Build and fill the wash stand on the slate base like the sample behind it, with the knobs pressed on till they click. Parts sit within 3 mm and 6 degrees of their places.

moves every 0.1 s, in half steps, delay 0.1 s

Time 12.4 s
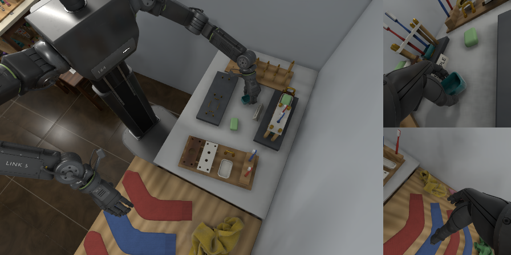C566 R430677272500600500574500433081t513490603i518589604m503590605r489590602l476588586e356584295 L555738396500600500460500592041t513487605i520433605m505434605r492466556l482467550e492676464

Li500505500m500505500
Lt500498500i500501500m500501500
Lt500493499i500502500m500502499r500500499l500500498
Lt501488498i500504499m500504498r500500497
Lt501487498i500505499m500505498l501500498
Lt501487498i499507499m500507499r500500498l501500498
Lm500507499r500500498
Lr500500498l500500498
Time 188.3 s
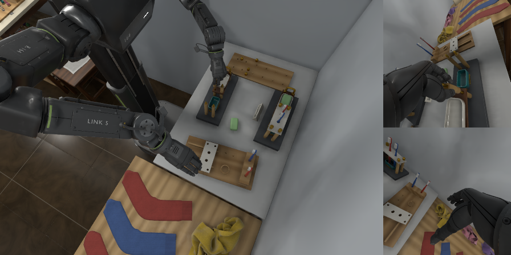C566 R484660298500600500589500454081t513490603i518589604m503590605r489590602l476588586e408566301 L513708402500600500484500599009t512473604i520452605m505451606r491464547l482465543e485667495

L498508502
L498502502
hold
hold
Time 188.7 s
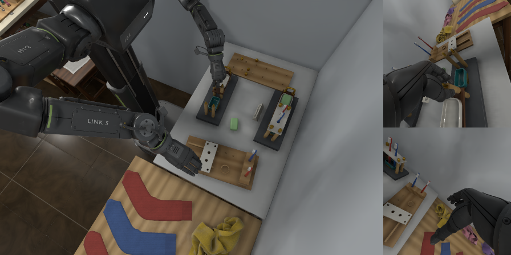C566 R484660298500600500589500454081t513490603i518589604m503590605r489590602l476588586e408566301 L512711402500600500484500599009t512473604i520452605m505451606r491464547l482465543e484667495

hold
L500500502500500498500
L500500502501500492500
L498502502502500489500
L498502502
L498506502
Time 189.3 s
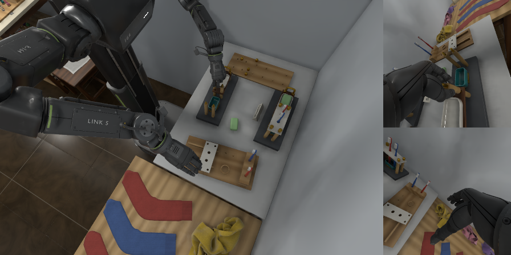C566 R484660298500600500589500454081t513490603i518589604m503590605r489590602l476588586e408566301 L513711402503600500484500599009t512473604i520452605m505451606r491464547l482465543e483668495

L498508502t502489497m499507497
L498512502
L498512502
L498512502t501491497i499504499m500505497
